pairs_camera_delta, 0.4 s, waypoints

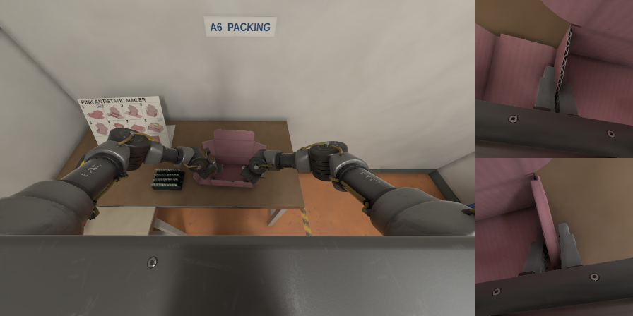R 88 71 890, 13 3 99, 99 7 -13, 14. L -127 52 913, 3 3 100, 100 6 -4, 2. Base. Head 0 58. Camera 1620, 0 -54 -84

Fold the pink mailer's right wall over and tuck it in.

R: position x=+5 y=+12 z=+27 rotation rx=+1.0 ry=+2.0 rz=-0.3 grip=-1 | L: position x=+0 y=+4 z=+8 rotation rx=+2.2 ry=+0.2 rz=+0.1 grip=-2 | base forward=+0 left=+0 turn_left=+0.0
